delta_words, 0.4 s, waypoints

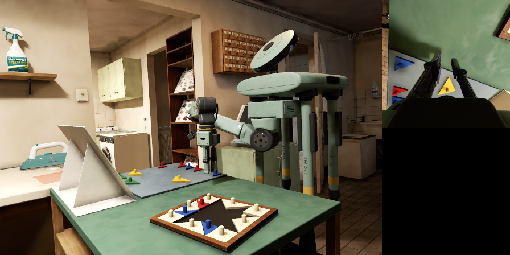R 56 225 995, -1 100 -1, -47 -1 -88, 24. Base. Camera 294, 0 6 100, 100 5 0

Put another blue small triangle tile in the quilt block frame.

R right 38 down 9 away 127 tipaway 1 tipright 1 B500500500
